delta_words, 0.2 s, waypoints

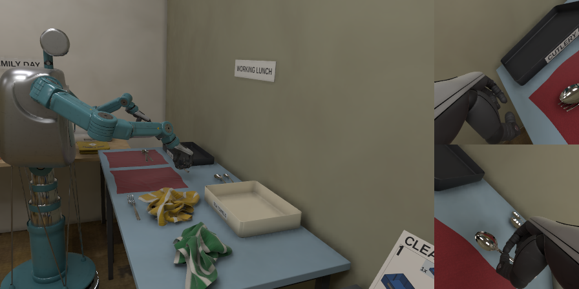R -125 498 1480, 0 100 0, 92 0 38, 0, tips 17 36 106, 19 50 107, 7 44 64. L -420 448 2004, 0 100 0, -92 0 -39, 11, tips 17 -28 106, 18 -66 108, 7 -44 74. Base. Camera 551, 1 24 97, 100 -5 0

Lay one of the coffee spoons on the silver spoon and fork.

R left 29 up 2 away 38 tipaway 0 open 1t501504498i501498499m500500500 L right 0 open 1t500500500i501500500m500500499
